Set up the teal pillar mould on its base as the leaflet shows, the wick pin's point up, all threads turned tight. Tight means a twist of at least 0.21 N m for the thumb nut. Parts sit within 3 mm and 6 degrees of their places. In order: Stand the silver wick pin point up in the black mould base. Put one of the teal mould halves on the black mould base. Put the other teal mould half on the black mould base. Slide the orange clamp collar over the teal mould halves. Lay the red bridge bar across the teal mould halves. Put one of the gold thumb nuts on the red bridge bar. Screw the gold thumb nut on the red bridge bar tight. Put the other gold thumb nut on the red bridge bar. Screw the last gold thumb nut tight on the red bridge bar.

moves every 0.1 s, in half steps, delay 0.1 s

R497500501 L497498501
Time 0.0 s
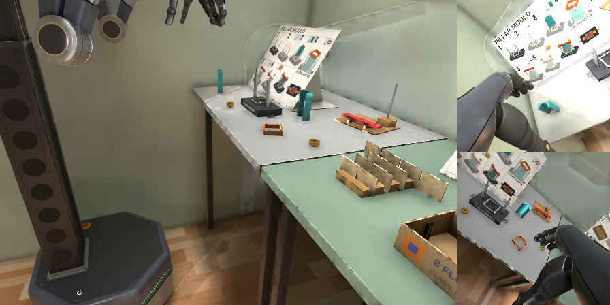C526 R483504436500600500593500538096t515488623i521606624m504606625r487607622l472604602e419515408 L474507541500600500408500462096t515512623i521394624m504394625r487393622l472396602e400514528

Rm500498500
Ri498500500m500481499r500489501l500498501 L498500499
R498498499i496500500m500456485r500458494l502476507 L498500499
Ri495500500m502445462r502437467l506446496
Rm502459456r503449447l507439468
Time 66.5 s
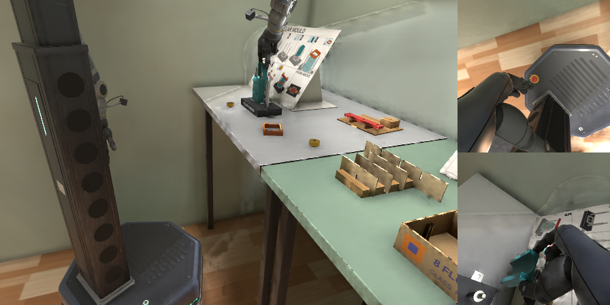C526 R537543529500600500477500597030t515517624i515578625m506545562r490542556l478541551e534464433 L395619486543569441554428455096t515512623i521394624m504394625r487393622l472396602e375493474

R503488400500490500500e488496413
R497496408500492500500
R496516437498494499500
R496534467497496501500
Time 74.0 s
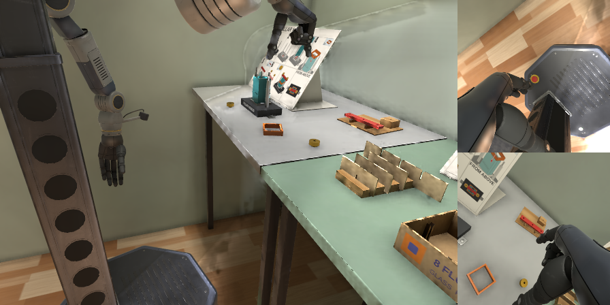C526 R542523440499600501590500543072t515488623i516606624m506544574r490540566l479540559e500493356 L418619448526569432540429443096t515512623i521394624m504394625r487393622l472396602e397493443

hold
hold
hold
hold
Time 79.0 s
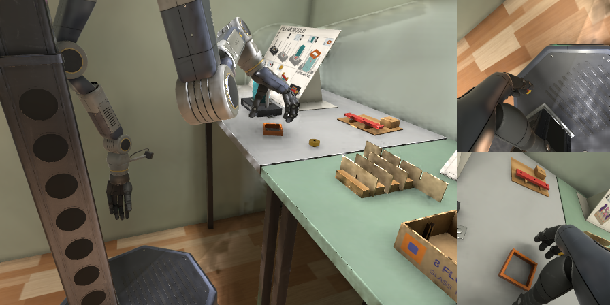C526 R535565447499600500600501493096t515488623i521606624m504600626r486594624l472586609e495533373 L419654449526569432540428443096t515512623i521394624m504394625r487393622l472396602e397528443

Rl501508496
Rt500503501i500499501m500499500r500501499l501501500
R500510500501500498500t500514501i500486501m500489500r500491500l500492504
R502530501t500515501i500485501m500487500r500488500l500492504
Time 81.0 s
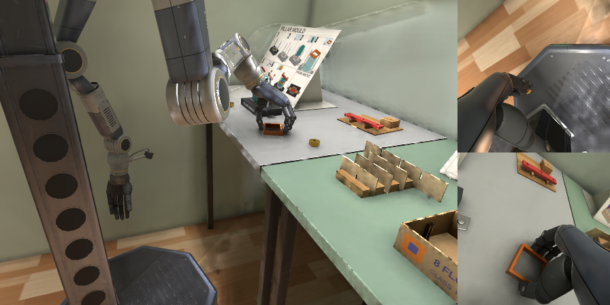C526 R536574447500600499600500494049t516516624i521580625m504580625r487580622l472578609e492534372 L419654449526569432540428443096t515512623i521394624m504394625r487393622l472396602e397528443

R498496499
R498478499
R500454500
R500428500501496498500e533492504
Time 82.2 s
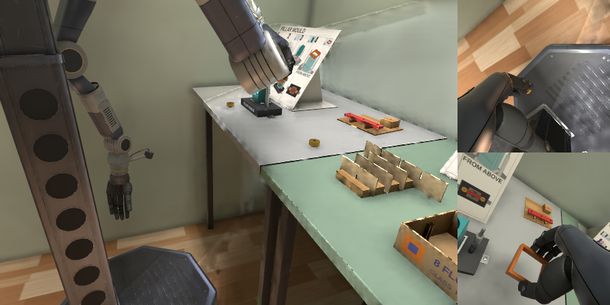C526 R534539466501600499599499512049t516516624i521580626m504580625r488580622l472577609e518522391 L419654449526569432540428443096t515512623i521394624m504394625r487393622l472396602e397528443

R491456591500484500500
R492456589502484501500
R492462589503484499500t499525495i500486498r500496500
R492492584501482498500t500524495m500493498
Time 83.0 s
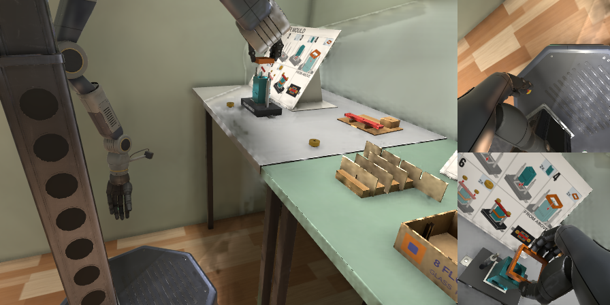C526 R531535500502600499594499534050t515515624i521580625m504580625r487580622l472577609e522506418 L419654449526568432540428443096t515512623i521394624m504394625r487393622l472396602e397528443

hold
R500500496
hold
hold
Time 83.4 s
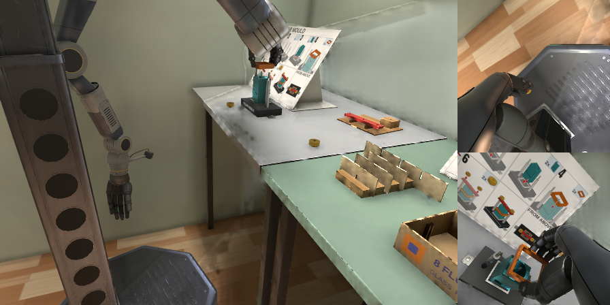C526 R531537500502600499594498535049t515515624i522580625m504580625r487580622l472577609e521508417 L418654449526569432540428443096t515512623i521394624m504394625r487393622l472396602e397528443

hold
Rt501526494i499486498
R500500496
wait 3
R500514500499502502500
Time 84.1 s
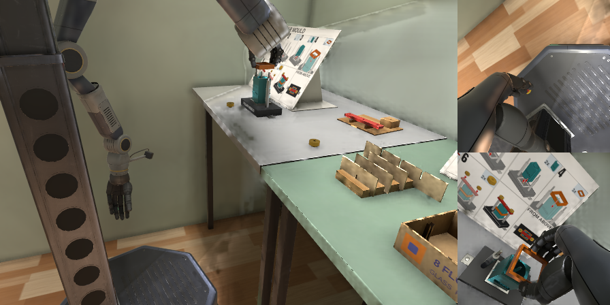C526 R531538500502600500594498535049t515515624i521580625m504580625r487580622l472577609e521508416 L419654449526569432540428443096t515512623i521394624m504394625r487393622l472396602e397528443

R501528503499504502500
R499530502
R500526500500502500500
R499520497
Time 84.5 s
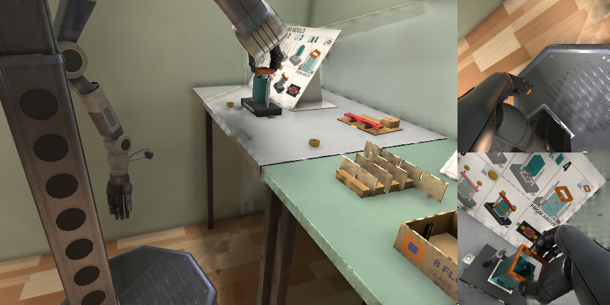C526 R532543501501600499594499534049t515515624i521580625m504580625r487580622l472577609e520509416 L419654449526569432540428443096t515512623i521394624m504394625r487393622l472396602e397528443

R499514497
R501512498
R499514497
R498520499
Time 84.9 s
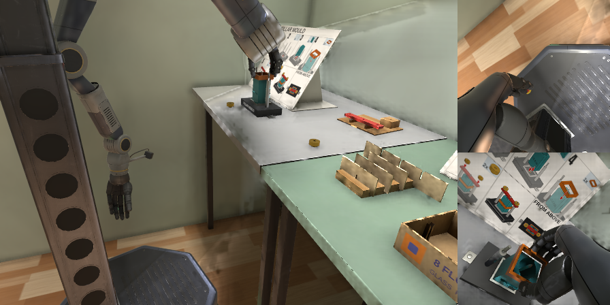C526 R532547501501600499594499533049t515515624i521580625m504580625r487580622l472577609e519510416 L419654449526569432540428443096t515512623i521394624m504394625r487393622l472396602e397528443

R498524499
R499526497
R499526497
R499526497t502527494m500492498
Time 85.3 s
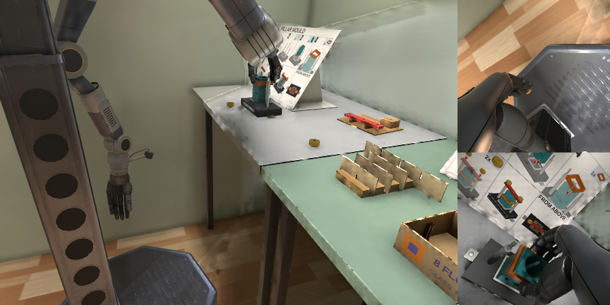C526 R532552501501600499594500533049t515515624i521580625m504580625r487580622l472577609e518512415 L419654449526569432540428443096t515512623i521394624m504394625r487393622l472396602e397528443

R499526497
R498520499
R498512499e504496502
Re505494503
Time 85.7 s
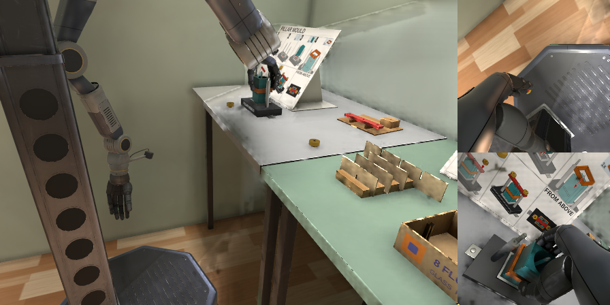C526 R532558501501600499594499533049t515515624i521580625m504580625r487580622l472577609e516513414 L419654449526569432540428443096t515512623i521394624m504394625r487393622l472396602e397528443

R501500498
hold
hold
Rt501521496i500489499m500494499r500497499
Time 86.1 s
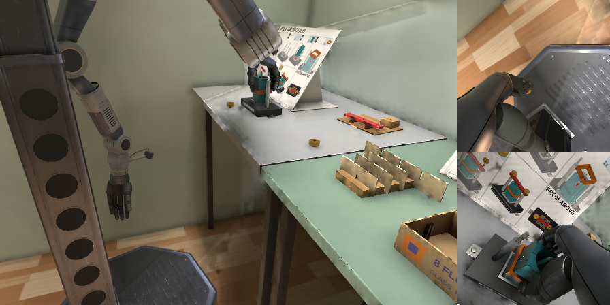C526 R532558501501600499594499533049t515515624i521580625m504580625r487580622l472577609e517513414 L418654449526569432540428443096t515512623i521394624m504394625r487393622l472396602e397528443

Rt500507500i500496500m500498500r500499500
Rt500499500i500501500m500501500r500501500l500501500
Rt500498500i500502500m500502500r500502500l500503500
Rt500498500i500504500m500504500r500504500l500504500
Rt500496500i500504500m500504500r500505500l500505500
Rt500492500i500506500m500506500r500506500l501509500
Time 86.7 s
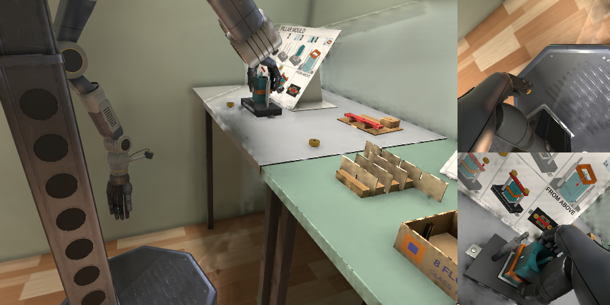C526 R532558501501600499594500533055t515513625i521582626m504582625r487582622l472579609e517513414 L419654449526569432540428443096t515512623i521394624m504394625r487393622l472396602e397528443

Rt500494500i500504500m500504500
Ri500502500m500502500l501504500
hold
hold
Rl500501500
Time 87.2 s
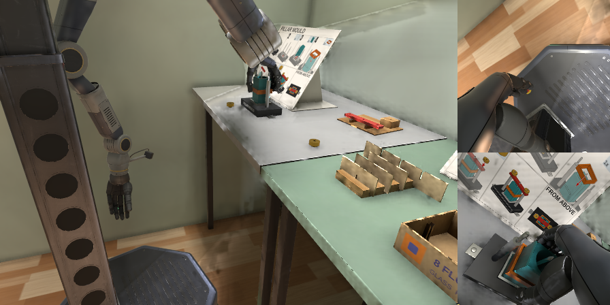C526 R532558501501600499594499533067t515506625i521588626m504587625r487588622l473589609e517513414 L419654449526569432540428443096t515512623i521394624m504394625r487393622l472396602e397528443

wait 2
R499494497l500501500
R499470497
R498442499t500501500
R498422499
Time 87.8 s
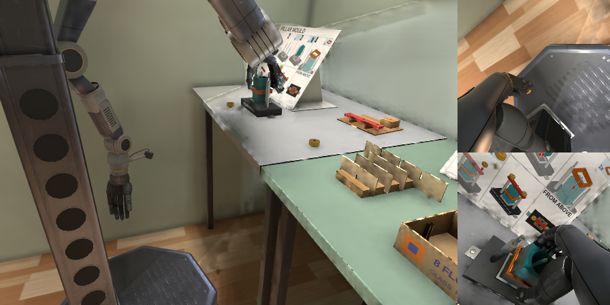C526 R532554501501600499594499533067t515506625i521588626m504587625r487588622l473590609e517512414 L419654449526569432540428443096t515512623i521394624m504394625r487393622l472396602e397528443

R502414496t500495500i500505500m500505500r500505500l500504498
R514414489t500487500i500513500m500514500r500513500l499511495
R531426477t500482498i500515499m500518500r501515500l500511495
R558462461500498500500e532492469
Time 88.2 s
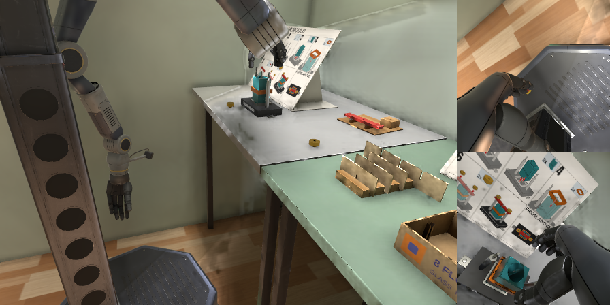C526 R534536499501600499594499533085t515497625i521597626m504597626r487597622l473594607e521508417 L418654449526568432540428443096t515512623i521394624m504394625r487393622l472396602e397528443

R580500447500496500500i500506499r500507500l499507497e532508445
R590518440l499506497e526516435
R590518440500498500500
R590518440500496500500
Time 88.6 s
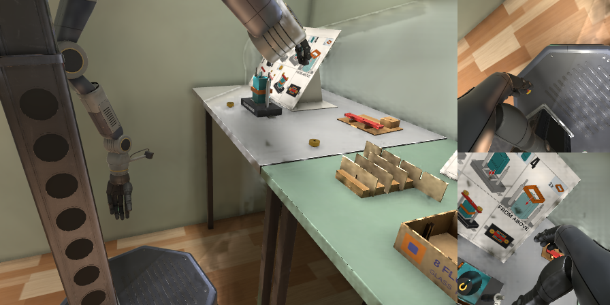C526 R552535488501600499594499535096t515488623i521606624m504606625r487606622l472603603e527509406 L419654449526569432540428443096t515512623i521394624m504394625r487393622l472396602e397528443

R589518442500496500500
R589518442
R589516442500498500500e512502450
R589516442500496500500e513498453
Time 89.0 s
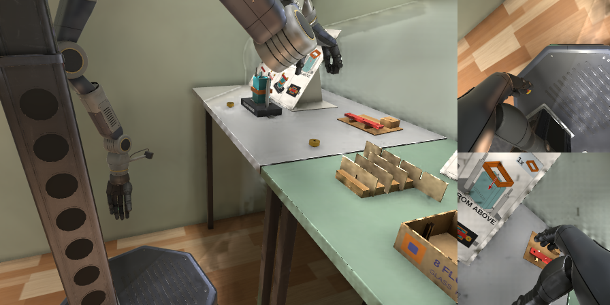C526 R572540476501600499593500537096t515488623i521606624m504606625r487607622l472604602e530511394 L419654449526569432540428443096t515512623i521394624m504394625r487393622l472396602e397528443

R589516442e511496459
R589516442503498499500e510494465
R589516442
R587520441500498500500
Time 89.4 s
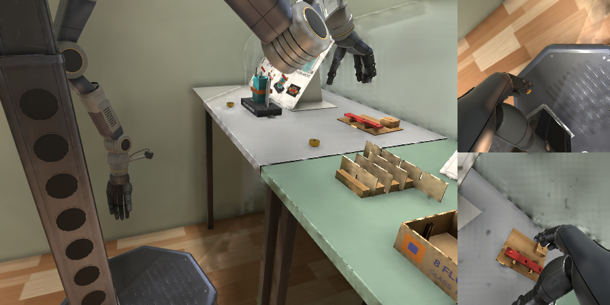C526 R592544463500600500592500540096t515487623i521606624m504606625r487607622l472604602e532510385 L419654449526569432540428443096t515512623i521394624m504394625r487393622l472396602e397528443

R585526445500496500500
R573546452501496498500
R555566462
R531570477501498498500
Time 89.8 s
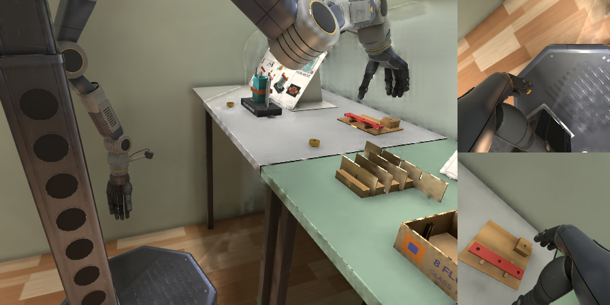C526 R610552451500600500591500542096t515487623i521606624m504606625r487607622l472604602e535508381 L419654449526569432540428443096t515512623i521394624m504394625r487393622l472396602e397528443

R511560492
R500534500
hold
hold
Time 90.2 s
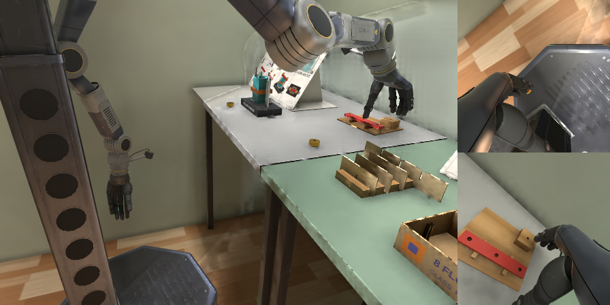C526 R613563450500600500590500543096t515487623i521606624m504606625r487607622l472604602e534509383 L419654449526569432540428443096t515512623i521394624m504394625r487393622l472396602e397528443

hold
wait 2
R497498501
R496498503
hold
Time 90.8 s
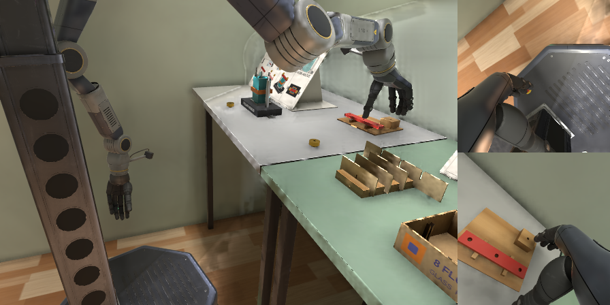C526 R613563450501600500591499542096t515487623i521606624m504606625r487607622l472604602e533509383 L419654449526569432540428443096t515512623i521394624m504394625r487393622l472396602e397528443

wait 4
Ri501500500m501500500r500489501l500497502
Ri502500500m502500500r501455492l501476507
Ri502500500r502436464l506444494
Rm502500500r502450446l507439465
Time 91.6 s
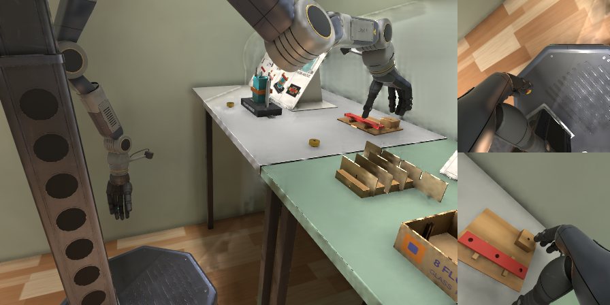C526 R613563450501600500591499542096t515487623i522606624m505606625r488589623l472597606e533509383 L419654449526569432540428443096t515512623i521394624m504394625r487393622l472396602e397528443

Rr501479456l505462454
Rr500498478l501491466
Rr501501494l500501486
Rr501500498l500501496
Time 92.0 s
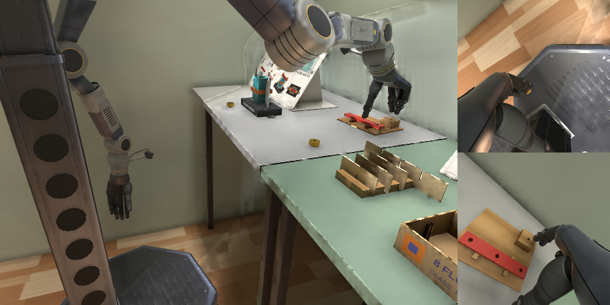C526 R613563450501600500591499542096t515487623i523606624m506606625r489540569l479538565e533509383 L419654449526569432540428443096t515512623i521394624m504394625r487393622l472396602e397528443

Rr501500499l501500498
R498502499t500510502i500493501m500496500r500500499l501500498
R497518501t500518502i500484501m500488500
R496534500499500502500m500488500
